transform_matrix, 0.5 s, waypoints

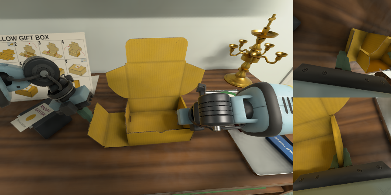R 512 -207 36, 55 -3 -83, -6 -100 0, 9. L 537 142 71, -2 -33 -94, -5 -94 33, 0. Base. Head -8 41. Camera 218 -12 429, 74 -11 -66, -14 -99 0
right matrix: 0.831 -0.059 0.553 0.512 -0.048 -0.998 -0.035 -0.207 0.554 0.003 -0.832 0.036; gripper: 0.009
left matrix: 0.999 -0.048 -0.021 0.537 -0.052 -0.942 -0.331 0.142 -0.003 0.331 -0.944 0.071; gripper: 0.000
base: 0.000 0.000 0.000
head: -0.145 0.722

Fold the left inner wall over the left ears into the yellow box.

right matrix: 0.827 -0.058 0.559 0.513 -0.047 -0.998 -0.034 -0.207 0.560 0.002 -0.829 0.030; gripper: 0.007
left matrix: 0.999 -0.045 -0.022 0.535 -0.050 -0.941 -0.334 0.110 -0.006 0.335 -0.942 0.069
